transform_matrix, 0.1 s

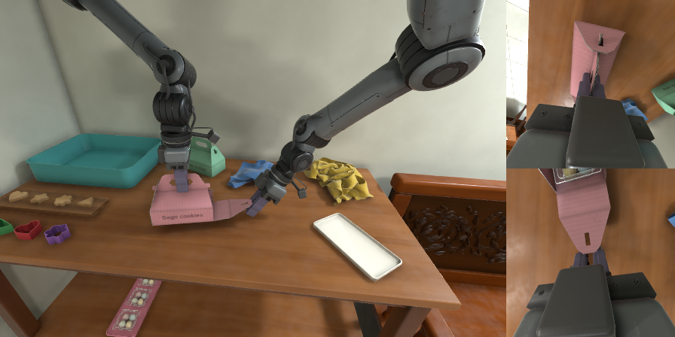R 353 -110 28, -17 55 -82, 95 31 0, 14. L 294 67 124, 0 0 -100, 95 31 0, 7. Base. Camera -198 -188 474, 87 12 -48, 16 -99 4
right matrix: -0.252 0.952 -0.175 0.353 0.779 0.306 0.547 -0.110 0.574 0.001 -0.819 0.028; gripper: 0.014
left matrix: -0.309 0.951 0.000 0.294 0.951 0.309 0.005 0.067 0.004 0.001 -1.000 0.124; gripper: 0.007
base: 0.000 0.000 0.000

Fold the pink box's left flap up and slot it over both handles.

right matrix: -0.247 0.952 -0.182 0.346 0.764 0.306 0.568 -0.090 0.597 0.001 -0.802 0.050
left matrix: -0.312 0.950 0.003 0.294 0.950 0.312 0.000 0.066 -0.001 0.002 -1.000 0.103; gripper: 0.004
